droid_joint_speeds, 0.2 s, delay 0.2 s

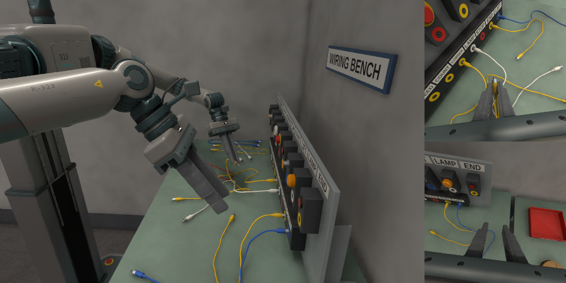R joints 79 71 -80 123 59 -70 56, 622 -389 320, 57 1 -82, 1 -100 0, 34. L joints 50 46 -67 108 60 -55 4, 625 135 136, 34 -47 -81, -80 -60 1, 12. Torso joints 859. Base. Camera 667 -794 607, -13 91 -38, 99 12 -3

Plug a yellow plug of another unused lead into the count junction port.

[0.00, 0.00, 0.00, 0.00, 0.00, 0.00, 0.00, 0.73, -0.12, -0.18, 0.13, -0.11, -0.53, -0.22, 0.74, 1.00, 0.000, 0.000, 0.000, 0.00]
